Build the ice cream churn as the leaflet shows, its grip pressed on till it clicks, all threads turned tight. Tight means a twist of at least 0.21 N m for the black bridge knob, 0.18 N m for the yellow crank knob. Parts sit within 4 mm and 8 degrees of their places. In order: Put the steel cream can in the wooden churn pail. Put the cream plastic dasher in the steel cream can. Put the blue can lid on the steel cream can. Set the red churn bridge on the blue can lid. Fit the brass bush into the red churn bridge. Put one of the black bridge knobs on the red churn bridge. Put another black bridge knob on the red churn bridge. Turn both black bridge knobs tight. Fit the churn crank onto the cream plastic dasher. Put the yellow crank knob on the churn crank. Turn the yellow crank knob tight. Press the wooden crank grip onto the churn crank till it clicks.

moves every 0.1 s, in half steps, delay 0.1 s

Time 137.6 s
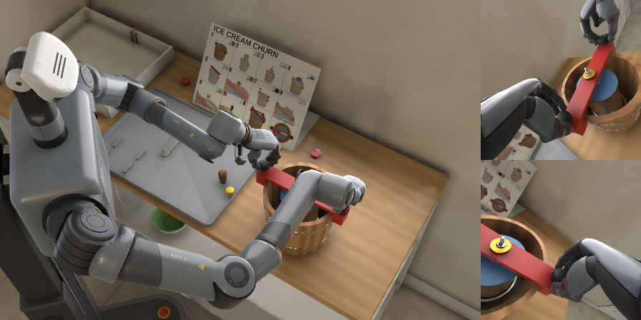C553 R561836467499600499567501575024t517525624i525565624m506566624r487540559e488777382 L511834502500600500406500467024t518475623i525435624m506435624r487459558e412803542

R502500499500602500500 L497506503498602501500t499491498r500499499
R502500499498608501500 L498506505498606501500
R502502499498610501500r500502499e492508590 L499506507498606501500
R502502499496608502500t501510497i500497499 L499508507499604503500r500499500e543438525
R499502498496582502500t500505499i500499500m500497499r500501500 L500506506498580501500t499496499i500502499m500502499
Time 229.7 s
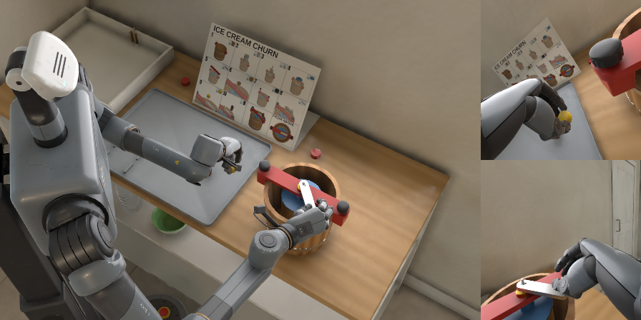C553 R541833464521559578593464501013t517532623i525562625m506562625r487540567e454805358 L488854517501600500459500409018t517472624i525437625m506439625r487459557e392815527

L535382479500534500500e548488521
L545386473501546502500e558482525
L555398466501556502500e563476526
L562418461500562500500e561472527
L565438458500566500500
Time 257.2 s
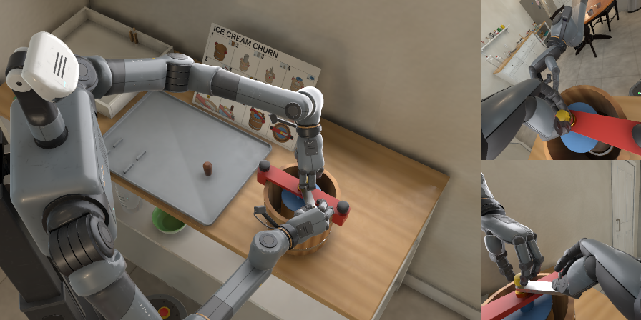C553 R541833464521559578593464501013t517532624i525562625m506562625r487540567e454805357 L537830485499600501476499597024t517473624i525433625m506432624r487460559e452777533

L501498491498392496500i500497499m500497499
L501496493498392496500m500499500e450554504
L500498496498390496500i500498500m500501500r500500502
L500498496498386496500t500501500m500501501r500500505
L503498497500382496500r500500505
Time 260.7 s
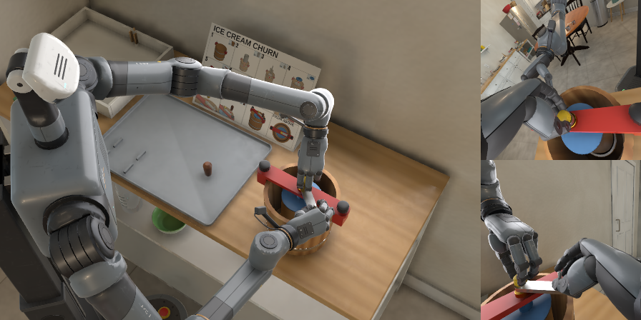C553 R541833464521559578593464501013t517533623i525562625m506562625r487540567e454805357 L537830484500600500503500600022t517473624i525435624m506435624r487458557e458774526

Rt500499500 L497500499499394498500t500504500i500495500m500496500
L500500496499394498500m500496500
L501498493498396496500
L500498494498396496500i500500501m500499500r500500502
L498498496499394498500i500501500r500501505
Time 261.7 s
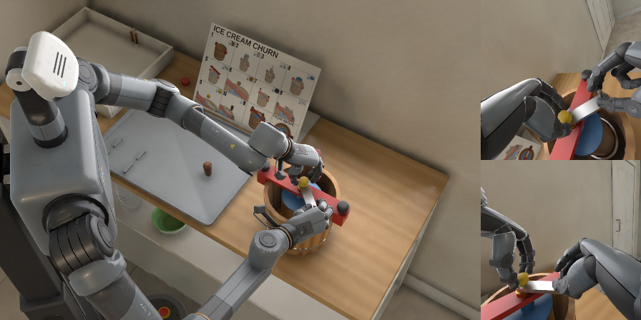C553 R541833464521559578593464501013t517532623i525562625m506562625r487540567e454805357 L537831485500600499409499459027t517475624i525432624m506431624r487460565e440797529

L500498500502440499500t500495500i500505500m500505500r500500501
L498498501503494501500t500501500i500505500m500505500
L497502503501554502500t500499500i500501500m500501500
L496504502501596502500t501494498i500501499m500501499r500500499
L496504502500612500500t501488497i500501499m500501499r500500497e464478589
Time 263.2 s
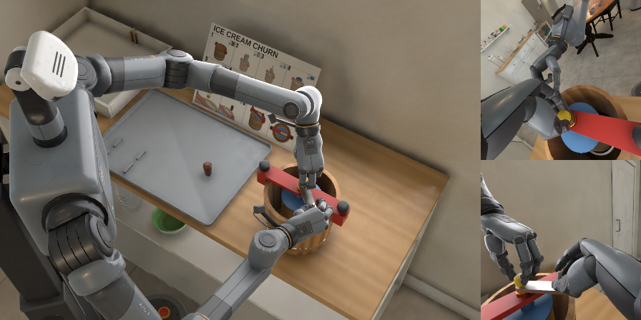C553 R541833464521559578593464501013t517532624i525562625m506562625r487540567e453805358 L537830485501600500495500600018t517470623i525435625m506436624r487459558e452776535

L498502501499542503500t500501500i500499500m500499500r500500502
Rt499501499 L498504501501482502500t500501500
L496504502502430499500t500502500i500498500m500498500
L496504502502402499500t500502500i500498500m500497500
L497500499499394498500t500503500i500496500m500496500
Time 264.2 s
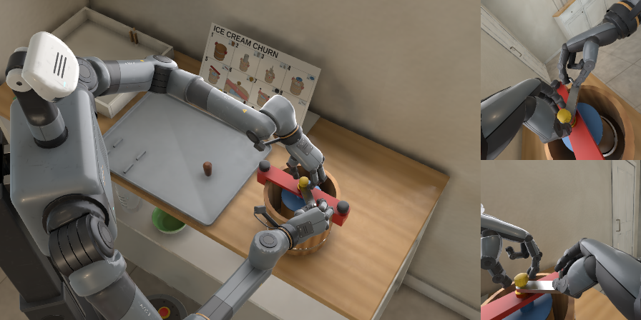C553 R541833464521559578593464501012t516533623i525562625m506562625r487540567e454805358 L537831485499600500412499547031t517476623i526429625m506429624r487460565e439786541

L503496497501386497500
L503496497501384497500t500498500i500503500m500502500r500500501
L503496497501382497500t500496500i499505500m500507500
L502496499501386497500t500496500i499505500m500504500
L500496500501424497500t500496500i499506500m500505500
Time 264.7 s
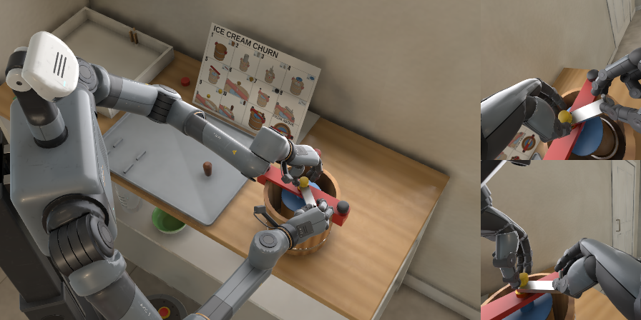C553 R541833464521559578593464501012t516533623i525562625m506562625r487540567e454805358 L537831485499600499415499447025t517474623i525432625m506433624r487460566e441798525

Lt500496500i499506500m500505500
L498498501502494499500
Lt500498499i500501499m500500499
L500500500t501493498i500502499m500500499r500500498
Lt501490497i500503498m500501498r500500497
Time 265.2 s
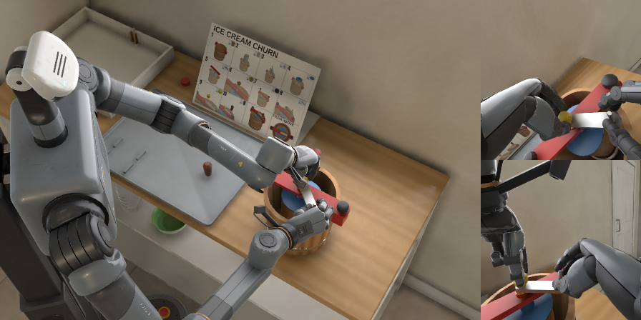C553 R541833464521559578593464501012t516533623i525562625m506562625r487540567e454805358 L537831485500600500430500429020t517473624i525436625m506436624r487460566e444799516

Lt501491498i500504499m500503499
Li500506498m500504499r500500497
Lr500500497
L498500501500518500500
L500500500500562500500t501492498r500500497e476496558
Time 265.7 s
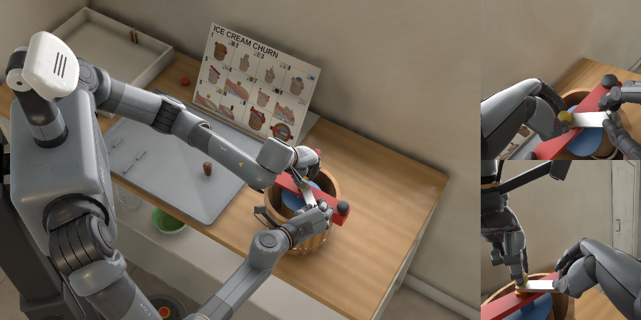C553 R541833464521559578593464501012t516533623i525562625m506562625r487540567e454805358 L537831485500600500429500430018t517471623i525436624m506437624r487459562e444799516

L498502501498598501500t501491498
Rt501500500 L496502502499612503500r500499497
L496504502499616503500e475464580
L498504501498616501500r500499498
L498506501498614501500
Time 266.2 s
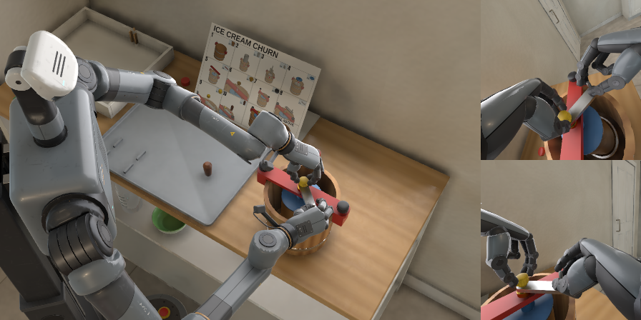C553 R541833464521559578593464501013t517533623i525562625m506562625r487540567e453805358 L537830485499600501401499515018t517471623i525436624m506437624r487459558e438794534

L499506503499610503500
L499506503499606503500t500491498r500499499
Rt499500500 L500506504499604503500
L500506504499604503500
L499506503500610504500
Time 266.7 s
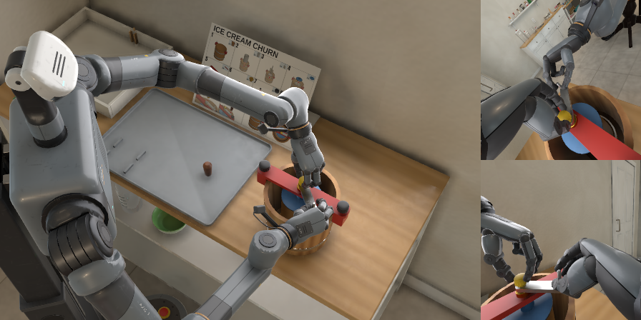C553 R541833464521559578593464501013t517532624i525562625m506562625r487540567e453805358 L537830485501600501460500591018t517471623i525436624m506437624r486457557e445780540

L499506503500610504500t500493498i500505499
L498504501500576504500t500497500i500502500m500501500
L498504501t500501500i500499500m500499500
L497506503503472501500t500501500
L497506503502422499500t500502500i500498500m500498500
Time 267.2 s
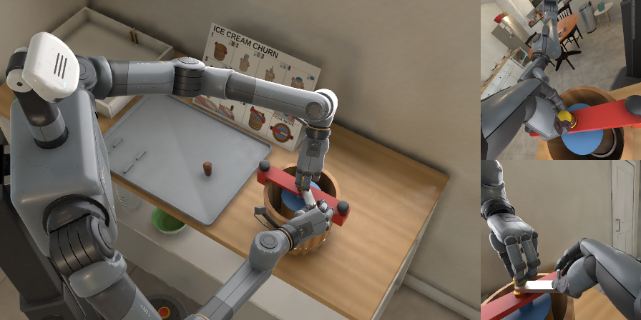C553 R541833464521559578593464501013t517532624i525562625m506562625r487540567e453805358 L537830484500600500519500598020t518472623i525435625m506436624r486457556e460772523

L497504503499398498500t500502500i500498500m500498500
L497502499497390497500t500504500i500496500m500496500e422550567
L500500494498390496500t500503500e427558539
L501498493499392498500
L502496495499390498500m500498500r500501502
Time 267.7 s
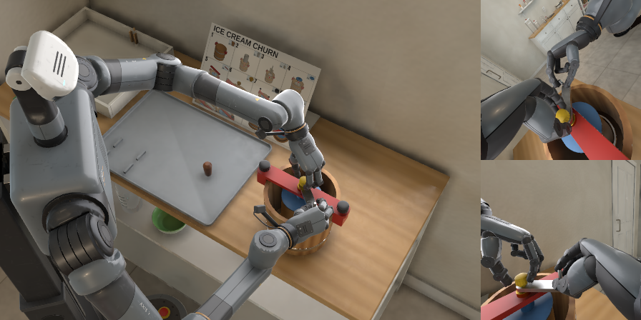C553 R541833464521559578593464501013t517533623i525562625m506562625r487540567e454805358 L537831485499600501432499573029t517476623i526431624m506431624r486457556e443784540

L500498496498386496500i500499500m500499500r500502504
L501498497500384496500m500499500r500501505
L502496499500382496500r500501505
L504496498501380497500t500495500i500504500m500504500r500501507
L504498498501382497500
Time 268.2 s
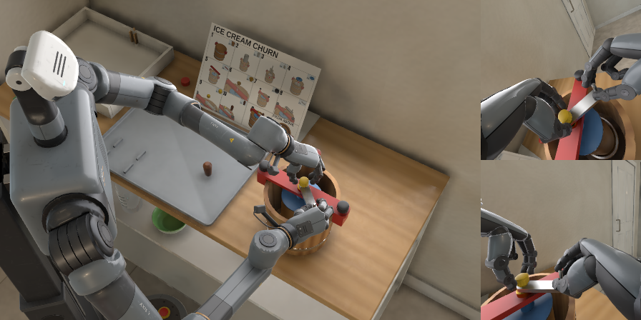C553 R541833464521559578593464501013t517533623i525562625m506562625r487540567e454805358 L537831485500600499403499476030t517476623i526430625m506430624r487459562e438797531

L501496497501404497500i500504500m500504500
L499496498501450497500t500501500i500505500m500504500
L498500501502506499500m500504500e502496510
L499502503503564501500t500501500i500502500m500502500e480494560
L497502503501600502500t500495499r500500499
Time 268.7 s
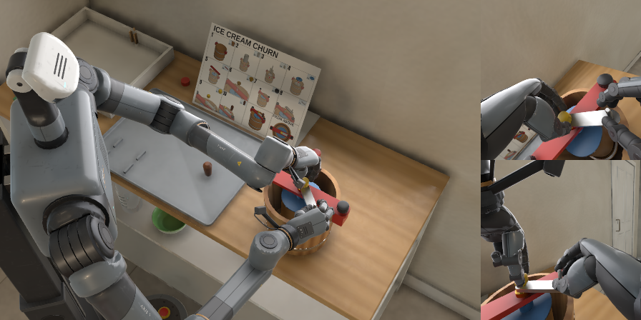C553 R541833464521559578593464501013t517533623i525562625m506562625r487540567e454805358 L537831484500600500421500439021t517474624i525437625m506437624r487460567e443800517

L496504502499612503500t500490498i500501499m500501499r500500497
L497502499499616503500t500488498i500503499m500502499
L497502499499616503500t500491498i500505498m500503498r500500497
L498504501498614501500i499507498m500504498r500500497
L499504503498610501500r500500497
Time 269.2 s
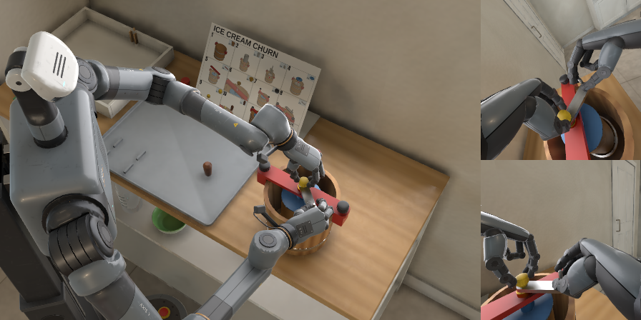C553 R541833464521559578593464501013t517532624i525562625m506562625r487540567e454805358 L537831484499600501407499538018t518470623i525435624m506436624r487460563e437793537

L500504504499604503500t500492498m500504499r500500497
L500504504499604503500r500500497
L501504502499606503500
L501504502500610504500r500499497
L499502503500606504500t499494498i500505499m500503499r500499499
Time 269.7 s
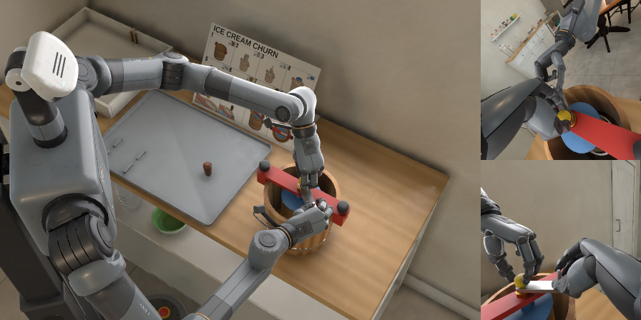C553 R541833464521559578593464501013t517532624i525562625m506562625r487540567e454805358 L537830485501600501480499598018t518471623i525435624m506437624r487460559e449779536

L498502501500572504500t499498500i500502500m500501500r500500501
L498502501499526503500t499501500i500499500m500499500
L498502501500466500500t499502500m500498500
Rt498501500 L497504503502418499500t499502500i500499500m500497500
L497502503499398498500t499502500i500498500m500497500
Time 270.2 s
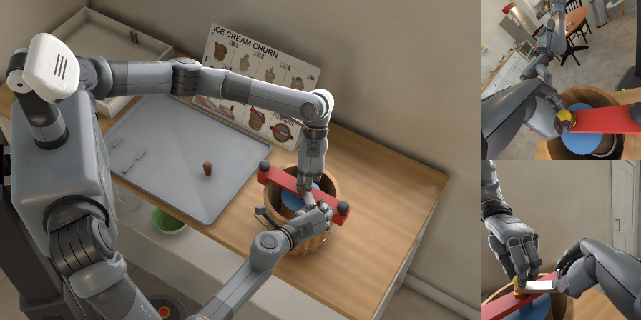C553 R541833464521559578593464501013t518532624i525562625m506562625r487540567e454805357 L537831484500600501503499600022t518472623i525433625m506435624r487460560e458774526

L499500498498392496500t500503500i500497500m500497500
L500498494498394496500m500498500
L501496491498396496500
Rt499498500 L501494493498396496500
L502496495498392496500r500500501
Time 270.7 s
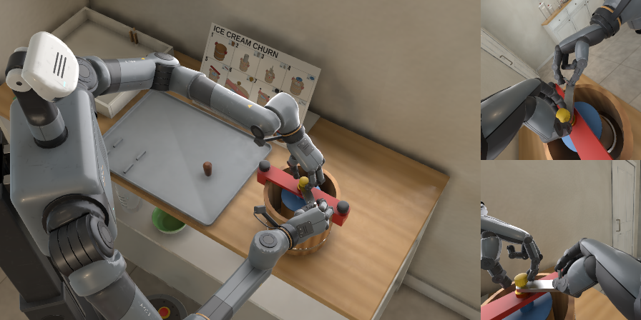C553 R541833464521559578593464501011t516534623i525562625m506562625r487540567e454805357 L537831485499600501419498559028t518475623i526431625m506431624r487460560e441784542

L502494495498390494500t499501500m500499500r500500504
L503494497498386494500i500499500r500500505
Rt500498501 L503494497500382496500m500498500r500500505
L503494497500382496500t499501500m500499501e536522409
L503494497500396496500r500500502
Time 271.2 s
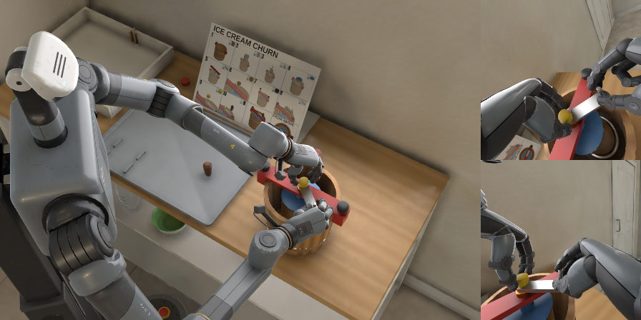C553 R541833464521559578593464501012t516533624i525562625m506562625r487540567e454805357 L537831485499600499409499460030t517476623i526430625m506430624r487460565e440797529

L501496497501440497500
L500496500501480497500
hold
Rt500498500
hold
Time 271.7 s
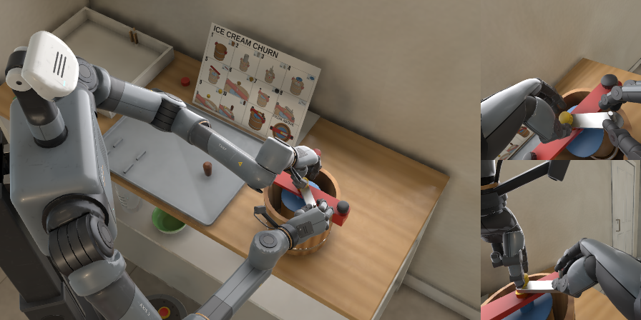C553 R541833464521559578593464501013t517532624i525562625m506562625r487540567e453805358 L537831485500600500430500429031t517477623i526430625m506430625r487460566e444798517

L501500497
hold
Rt499499500 Lt500499500i500501500m500502500
Lt500494500i499507500m500506500
Rt499500500 L498500501t500490500i499510500
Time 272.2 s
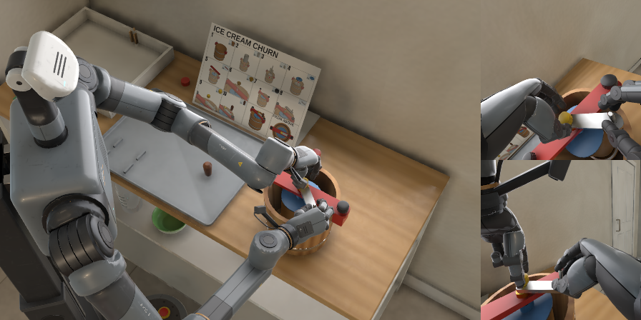C553 R541833464521559578593464501014t517532624i525562625m506562625r487540567e453805358 L537831485500600500430500429030t517477623i526430625m506431625r487460566e444798517

Lt500493501i499505500m500506500
Lt500503500i500503500m500506500
Lt501489496i499507497m500506497
Lt503471488i499516494m500512493r500500497
Lt505459481i498520492m500516491
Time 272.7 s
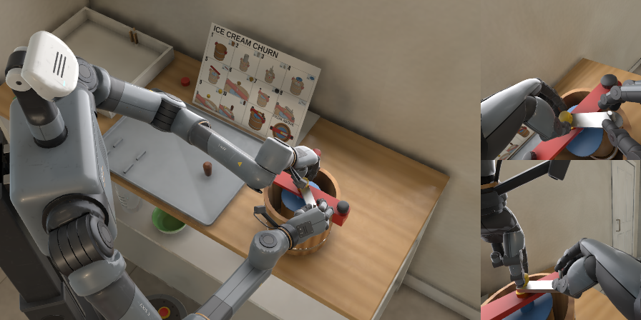C553 R541833464521559578593464501013t517532624i525562625m506562625r487540567e453805358 L537831485500600500430500429018t517473623i525437625m506439624r487460566e444798517

Rt499500500 Lt505465485i499518493m500513494r500500497
Lt505469487i499518494m500512495r500500497
Lt505470488r500500497
L500504500501526502500t505472489i499517494m500512494
L500508500501564502500t504475491i499516494m500511495r500500497
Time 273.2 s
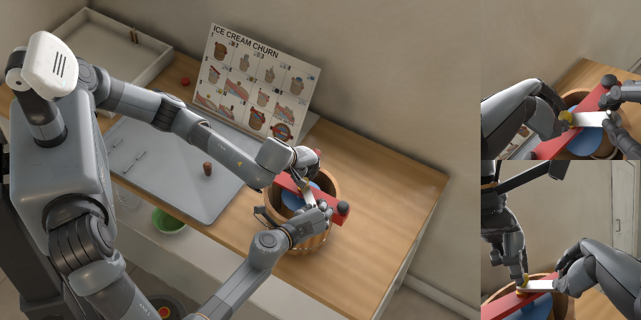C553 R541833464521559578593464501013t517533624i525562625m506562625r487540567e453805358 L537831485500600500428500431015t516470623i525436625m506439624r487460561e444798517

L498508501498588501500t504474490i499517494e468490579
L498508501498594501500t502472489i499518494r500499497
L500508500501568502500t501470487i498520493m500510495
Rt500501499 L499508498501530502500
Lt499471488r500499499
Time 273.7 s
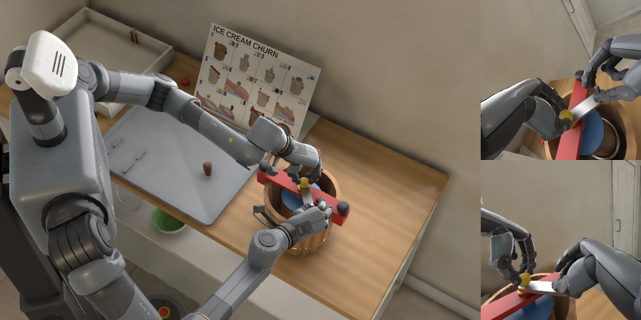C553 R541833465521559578593464502014t517531624i525562625m506562625r487540567e454805358 L537830485501600500401501489015t521469623i525435625m506441623r487459558e438795533

Rt500502499 L499508498t498472489
hold
Rt499504499 Lt498473489i498520493m500509496r500499499
hold
Lt497474490i498519493m500508497
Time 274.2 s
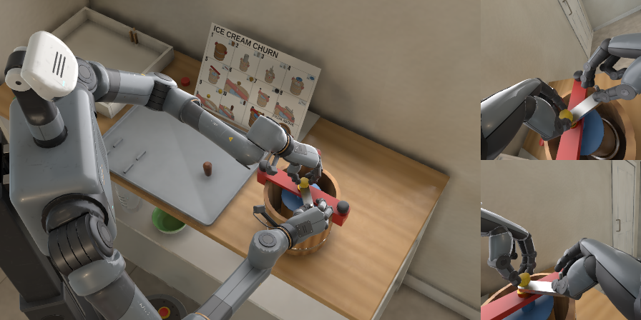C553 R541833464521559578593464501015t517530623i525562625m506562625r487540567e454805358 L537830485501600500401501490015t520469623i525435625m506441623r486458556e438795533

Rt499505500 L499508498501516502500
L499510498501534502500
L499510498498530501500t497475490
hold
Rt499505499 L499510498t496476491m500507497
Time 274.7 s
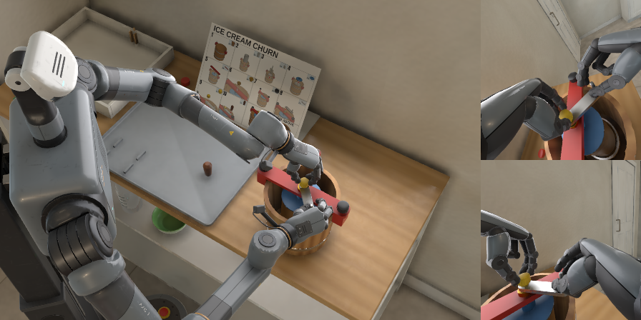C553 R540833464521559578593464501014t517532624i525562625m506562625r487540567e454805358 L537830485501600500400501506015t520469623i525435625m506441623r486457556e437793536

L499510498501504502500t496475490
Rt499505498
hold
Lt502476491
Lt506477492i498522492m500507497
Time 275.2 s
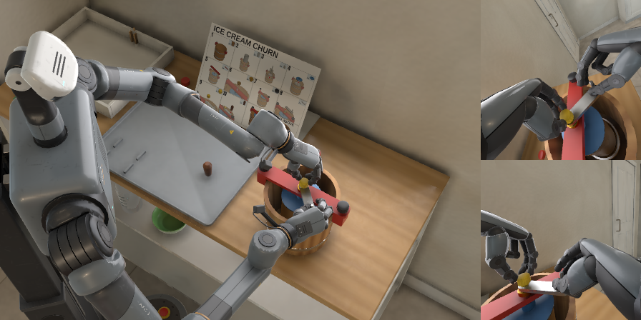C553 R541833465521559578593464501012t517533623i525562625m506562625r487540567e454805358 L537830485501600500400501507011t511466621i525435625m506443623r486457556e437793536

Rt500503499 L498510496499510503500
L498510496499520503500t507478493m500506498
L498510496501518502500t506479493i498521493m500504499
L498510494501510502500t506480493i499518494m500502499
Lt505481494m500501500
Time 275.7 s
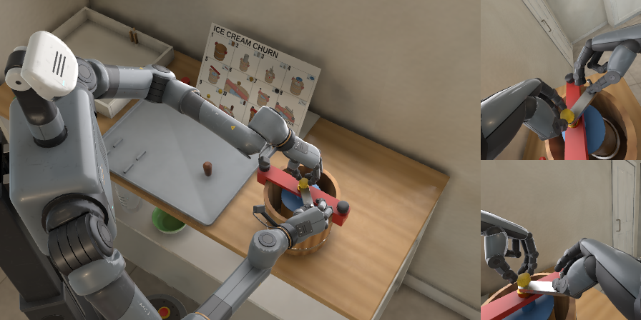C553 R541833465521559578593464501013t517533623i525562625m506562625r487540567e454805358 L537830485501600500401501517011t514467622i525435625m506445623r486457556e437792538

Lt504484495i499517495m500499500
Rt500501500i500502500m500502500 Lt504486496i499514496
Rt500494500i501507500m500507500 L498508494498496501500t501494499i500506499
Rt500491500i501508500m500508500 L500506494498488501500t499500500i500500499
Rt500491500 L500506494500482500500t500501500i500499500
Rt499493500 L500504496501482502500t501501500i500498500m500499500
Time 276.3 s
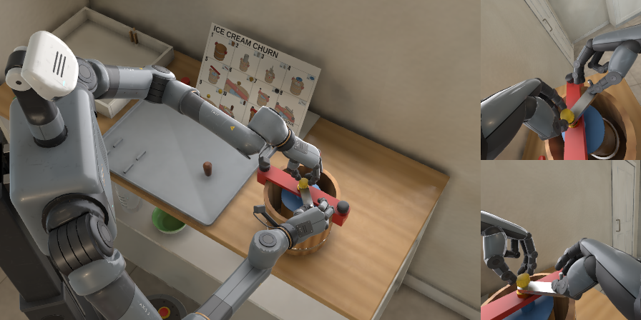C553 R541833464521559578593464501022t517528623i525567625m506567625r487540567e454805358 L537830485501600499401501513013t513468623i525434626m506444623r486457556e437793537

Rt499494500 L500504496500488500500t501502500i500498500m500497500
Rt499494500 Lt501504500i500496500m500494500r500500501
Rt498495500 Lt503511500i501493499m500484501r500501505
Lt504512500i500495499m500482501r500503506
Lt503507500m500487501r500502507
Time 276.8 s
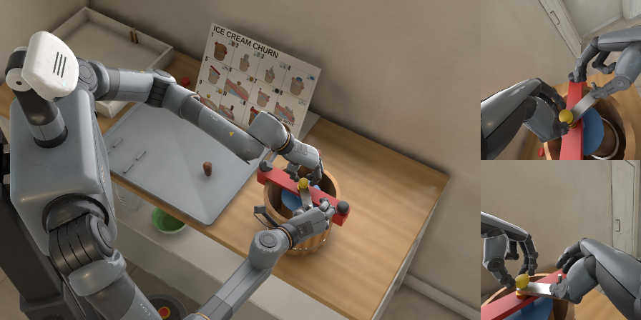C553 R541833464521559578593464501030t518523623i526570625m506570625r487540567e454805357 L537831485501600500400501504025t514474623i526429625m506437623r486458557e437794536

Rt497497501 Lt501501501m500497501r500501505
Lr500500504
R498496494 L500490500r500500503
R493480479 L500466500i500501500
R492464466t498493500i500505500m500505500 L497448503501500502500t500501500i500499500e510478513
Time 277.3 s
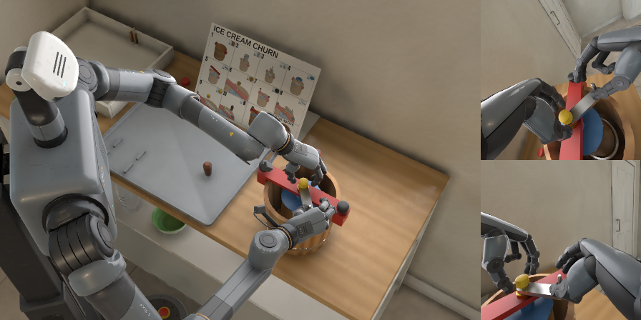C553 R541832464521559578593464501031t517522623i526570625m506570625r487540567e454804357 L537830484501600500400501504037t517480624i526426624m506426624r487460566e437794536

R491458467t500497500 L487446510t500501500
R489458468495496498500t501499500 L469454524500504500500i500499500
R484464461481490497500 L441468546498516501500m500499500
R480472448468482496500 L420482564498526501500
R474486433455476495500t501501500 L409496573501532502500
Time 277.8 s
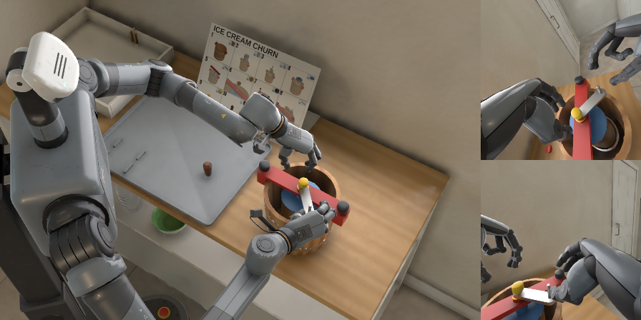C553 R538823454520563575593464506040t516518624i526575625m506575625r487540567e457791343 L530818490500600500400500509038t517481624i526426624m506426624r487460567e433790544

R469498422448474496500 L405506574501534502500
R468506414446472495500 L405516572499534503500
R467512410446472495500 L406524572499534503500
R465514406446472495500 L406530572498534501500
R466514408453476496500 L408538571498532501500
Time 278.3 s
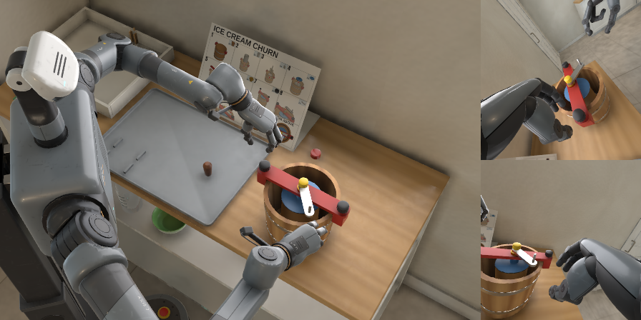C553 R529824431509590542585471543040t517519624i526575625m506575625r487540567e463754330 L505820509500600500408500539039t517481624i526426624m506426625r487460567e404781562

R469510422462482497500 L412550569501532502500
R476508443473486498500 L417558565501530502500
R488504470 L423568560499528503500
L430578555501526502500
R503502501 L438588550501524502500
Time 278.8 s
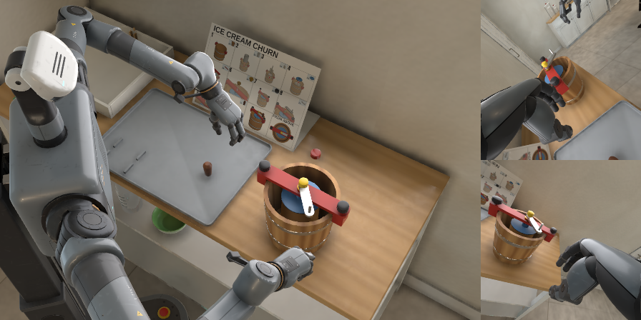C553 R522826412508598515577484562040t517519624i526575625m506575625r487540567e457737327 L482833527500600499423501564039t517481624i526426624m506426625r487460567e382763567

Re506492504 L446596542501520502500
L457604533500514500500
L468608522500510500500
L479606511
L489586505
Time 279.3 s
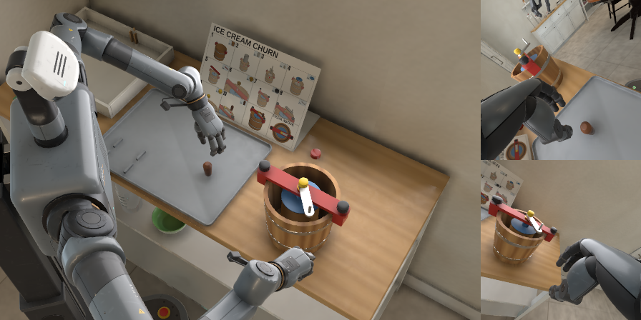C553 R523826413508599515577484562040t517519624i526575625m506575625r487540567e458736328 L469860537500600499434501575039t517481624i526426624m506426625r487460567e377771564

L496546502
L500512500
hold
hold
hold
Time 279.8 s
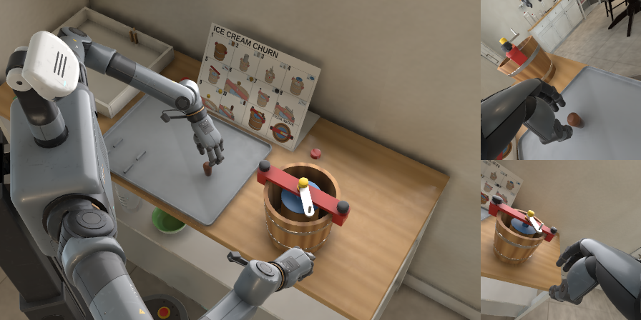C553 R523826412508599515577484562040t517519624i526575625m506575625r487540567e458736328 L468872538500600500434500575039t517481624i526426624m506426625r487460567e378778562

L498512496
L497526493
L497532493
L498530496t500496500i500502500m500503500
L499530498t500494500i500504500m500505500
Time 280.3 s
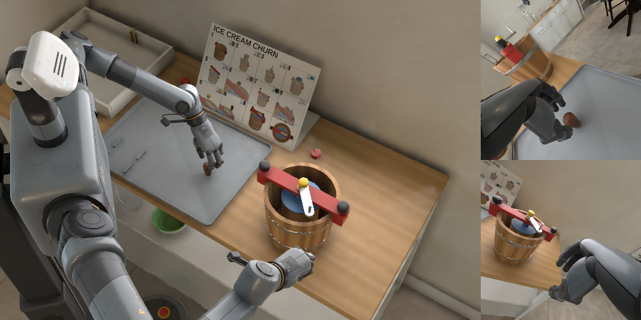C553 R523826412508599515577484562040t517519624i526575625m506575625r487540567e458736328 L468876537500600500434500575039t517481624i526426624m506426625r487460567e379781560

L499530498m500505500
L499518498t500495500i500504500m500505500
L500506500t500495500i500504500m500505500
Li500504500m500505500
L500500500500502500500t500496500i500504500m500505500
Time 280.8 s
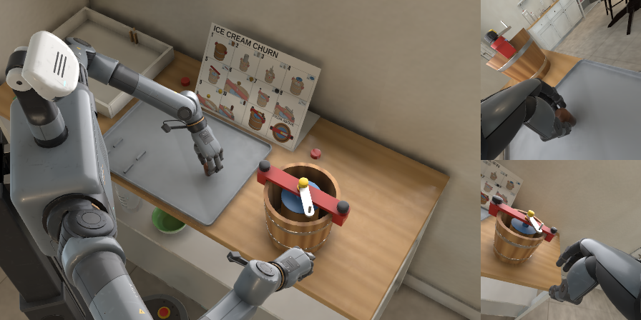C553 R523826413508599515577484562040t517519624i526575625m506575625r487540567e458736328 L468882537500600500434500575026t517474624i526431624m506432625r487460567e380785559

Lt501496499i500501500m500502499
Lt501485496i500505499m500505498r500500498
Lt502476492i499509497m500509496r500500497
Lt502474490i499512496m500512495
Lt503475491i499514496m500513495r500500497
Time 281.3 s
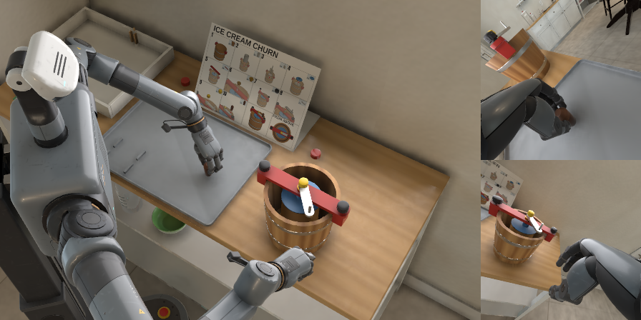C553 R523826412508599515577484562040t517519624i526575625m506575625r487540567e458736328 L468882537500600500435500576021t517471623i525432625m506434625r487460565e380785559

Lr500500497
L500494500
L500466500r500500497
L502432499
L505402496500498500500
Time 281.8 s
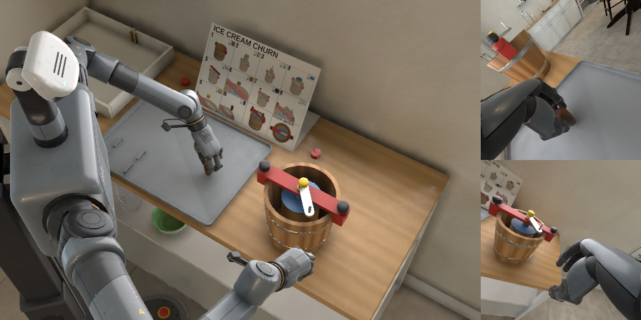C553 R523826413508599515577484562040t517519624i526575625m506575625r487540567e458736328 L468879537500600500435500576020t516470623i525433624m506435624r487460561e380783560

L508384492r500499498
L514380488
L522380480
L530382472r500499498
L538386467
